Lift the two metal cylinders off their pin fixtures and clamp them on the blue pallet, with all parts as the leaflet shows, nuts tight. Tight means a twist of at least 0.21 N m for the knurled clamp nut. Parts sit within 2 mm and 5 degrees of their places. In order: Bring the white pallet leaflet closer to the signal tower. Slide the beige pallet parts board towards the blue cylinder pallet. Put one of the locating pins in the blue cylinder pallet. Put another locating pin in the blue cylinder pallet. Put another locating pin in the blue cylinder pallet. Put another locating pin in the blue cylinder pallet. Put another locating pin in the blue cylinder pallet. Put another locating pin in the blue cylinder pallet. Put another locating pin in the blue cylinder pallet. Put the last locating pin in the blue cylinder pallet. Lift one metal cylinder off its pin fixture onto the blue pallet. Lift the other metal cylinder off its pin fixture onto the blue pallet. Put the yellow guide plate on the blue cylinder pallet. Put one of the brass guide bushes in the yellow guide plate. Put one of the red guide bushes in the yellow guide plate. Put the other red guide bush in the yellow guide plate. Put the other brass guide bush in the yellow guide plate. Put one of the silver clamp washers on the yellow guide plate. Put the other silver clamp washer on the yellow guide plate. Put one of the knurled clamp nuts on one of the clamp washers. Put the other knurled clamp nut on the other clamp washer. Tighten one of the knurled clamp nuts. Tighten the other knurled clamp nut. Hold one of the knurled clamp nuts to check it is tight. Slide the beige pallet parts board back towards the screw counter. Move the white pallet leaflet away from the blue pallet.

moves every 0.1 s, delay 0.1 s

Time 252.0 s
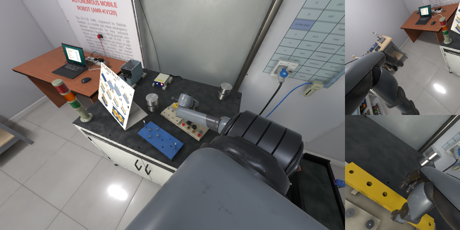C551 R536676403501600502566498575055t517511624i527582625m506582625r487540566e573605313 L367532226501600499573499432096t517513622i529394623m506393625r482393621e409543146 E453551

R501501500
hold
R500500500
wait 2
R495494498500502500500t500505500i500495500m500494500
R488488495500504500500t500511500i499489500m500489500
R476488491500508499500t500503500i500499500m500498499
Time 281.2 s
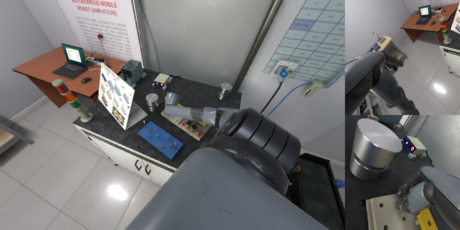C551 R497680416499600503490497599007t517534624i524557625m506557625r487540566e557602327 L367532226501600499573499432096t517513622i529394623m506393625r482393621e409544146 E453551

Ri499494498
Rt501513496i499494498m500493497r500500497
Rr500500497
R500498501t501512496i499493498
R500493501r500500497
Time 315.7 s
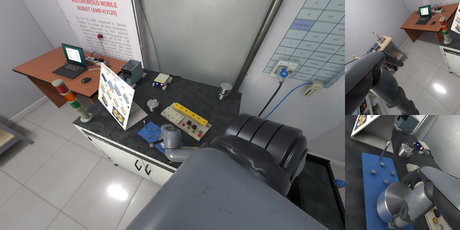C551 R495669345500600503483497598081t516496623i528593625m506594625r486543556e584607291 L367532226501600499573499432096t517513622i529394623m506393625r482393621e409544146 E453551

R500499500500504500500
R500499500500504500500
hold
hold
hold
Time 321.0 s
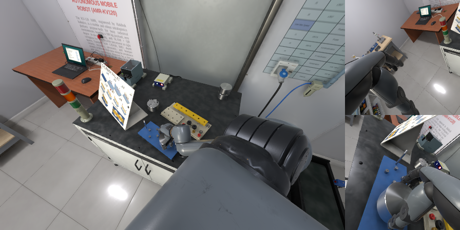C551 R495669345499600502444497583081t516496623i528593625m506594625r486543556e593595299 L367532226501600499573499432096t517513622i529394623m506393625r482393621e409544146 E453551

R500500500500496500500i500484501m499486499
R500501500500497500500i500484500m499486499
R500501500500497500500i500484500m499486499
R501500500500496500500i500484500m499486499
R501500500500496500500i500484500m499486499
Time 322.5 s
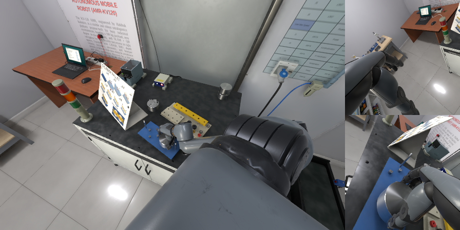C551 R495669345499600503434497575081t517496623i528593624m506594625r486543556e594591303 L367532226501600499573499432096t517513622i529394623m506393625r482393621e409544146 E453551

Ri500484501m499486499
Ri500484501m499486499
R499500500t500530501i500484501m499487499
R499500499i500484500m499486499
R499500499500501501500i500484500m499486499
R499498500500503501500i500484500m499486499
R499497500500503500500t502530501i500484501m499486499
R499498500500503500500i500484501m499486499
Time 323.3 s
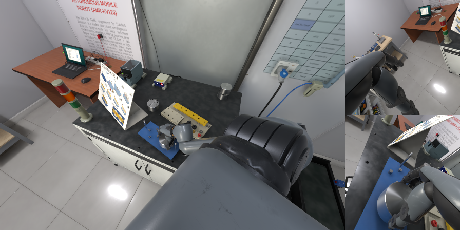C551 R495669345498600502435497576081t516496623i528593625m506594625r486543556e594593301 L367532226501600499573499432096t517513622i529394623m506393625r482393621e409544145 E453551

R500499500500503500500i500484501m499486499
R500500500500504500500i500484500m499486499
R500500500500504500500t503530501i500484500m499486499
R501500500500503500500i500484500m499486499
R501501500500503500500t505530501i500485500m499486499
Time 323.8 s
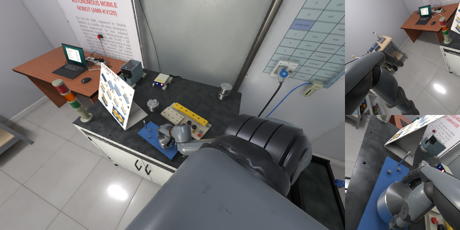C551 R494670345498600502440497580081t514496623i528592625m506594625r486543556e593595300 L367532226501600499573499432096t517513622i529394623m506393625r482393621e409544146 E453551

R500498500500500500500t506530501i500485500m499486499
Ri500485500m499486499
Ri500484501m498486499
Ri500485501m498486499
Rt505530501i500485501m498486499
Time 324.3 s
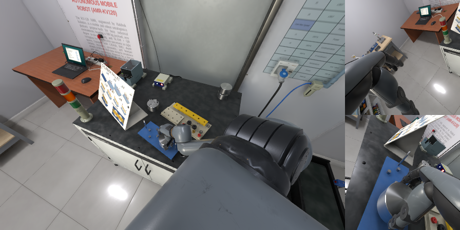C551 R494669345498600502440497580081t515496623i528593625m506594625r486543556e593595299 L367532226501600499573499432096t517513622i529394623m506393625r482393621e409544146 E453551

Ri500484500m498486499
Rt505530501i500484500m498486499
R500499500500500500500i500484500m498486499
R500499500500499500500t506530501i500485500m498486499
R500500500i500485500m498486499
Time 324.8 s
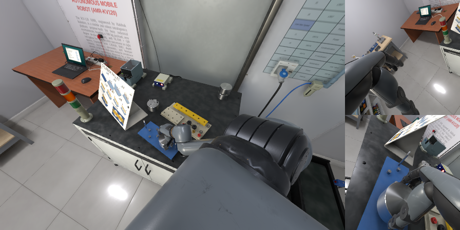C551 R494669345498600502439497579081t516496623i528592625m506594625r486543556e593595300 L367532226501600499573499432096t517513622i529394623m506393625r482393621e409544146 E453551

R500500500500500500500i500485500m498486499
Ri500485500m498486499
Ri500484501m498486499
Ri500484501m498486499
Ri500485501m498486499
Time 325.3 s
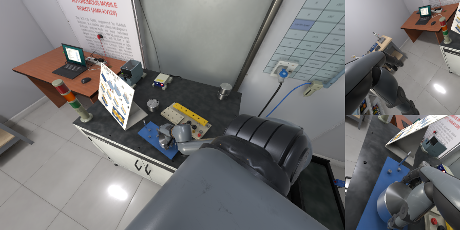C551 R494670345498600502438497578081t517496624i528593625m506594625r486543556e593594300 L367532226501600499573499432096t517513622i529394623m506393625r482393621e409544146 E453551

R500503500t503520502i500490501m499491500
Rt501505501i500498500m500498500
Rt501499500i500501500m500501500
R500502500t501499500i500502500m500501500
R500501500t501498500i500502500m500502500
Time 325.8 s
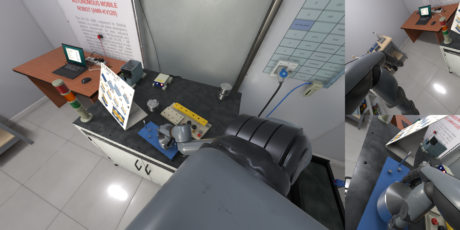C551 R494670345498600502438497578084t516494623i528594625m506595625r486543556e593594301 L367532226501600499573499432096t517513622i529394623m506393625r482393621e409544146 E453551

R500500500t500498500i500502500m500502500
R500497500t500495499i501508500m500508500r500499502
R500493500t500494499i501510499m500510500r500499505
R501488500t500496499r500499505
R501481500i500503499r500499505
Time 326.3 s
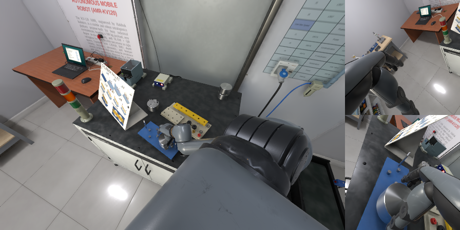C551 R494668345498600502439497579096t517488622i529604624m506604625r487542560e593594300 L367532226501600499573499432096t517513622i529394623m506393625r482393621e409544146 E453551

R501473502r500499505
R503464509500502500500r500499504
R506459516500504500500r500499503e508474515
R508457521500505500500
R509458524500505500500
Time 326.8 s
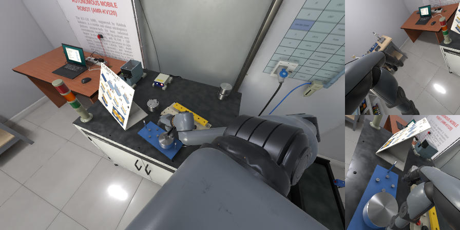C551 R496653349498600503441497581096t517487622i529606623m506606625r487541566e597585305 L367532226501600499573499432096t517513622i529394623m506393625r482393621e409544146 E453551

R509457525500505499500
R509458525500506499500
R509459525500506500500
R509459526500506500500
R509458526500506499500
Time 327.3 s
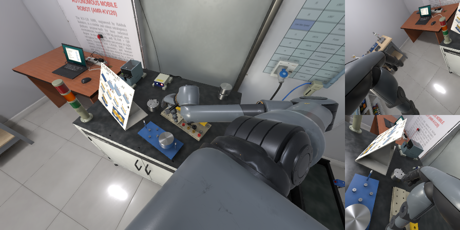C551 R501628363498600502450497587096t517487622i529606623m506606625r487540566e600572309 L367532226501600499573499432096t517513622i529394623m506393625r482393621e409544146 E453551

R509459526501506499500e500486507
R509461525501505499500
R509467523500505500500
R507476519500505500500
R505486514
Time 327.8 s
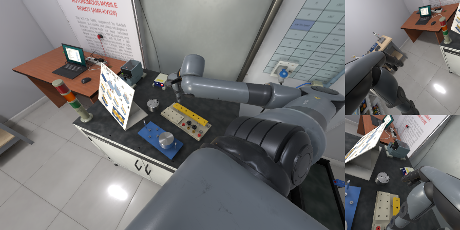C551 R505609375498600502458497591096t517487622i529606623m506606625r487540566e600567312 L367532226501600499573499432096t517513622i529394623m506393625r482393621e409544146 E453551

R503494508
R501499502500501500500
hold
hold
hold
